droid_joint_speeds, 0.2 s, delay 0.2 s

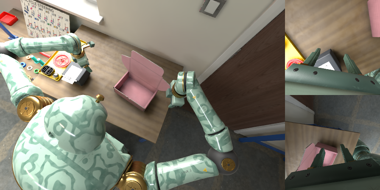R joints 132 45 -95 106 -110 121 -101, 497 -209 1003, 0 0 -100, -86 -52 0, 50. L joints 122 76 -100 126 125 -103 48, 458 328 895, 14 -5 -99, -55 -83 -4, 76. Torso joints 184. Base. Camera 191 -155 1641, 36 12 -93, 53 -84 10

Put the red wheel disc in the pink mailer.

[0.01, 0.00, 0.00, 0.00, 0.00, 0.01, 0.00, 0.55, -0.08, 0.40, 0.12, -0.37, 0.19, -0.32, -1.21, 0.17, 0.000, 0.000, 0.000, 0.00]
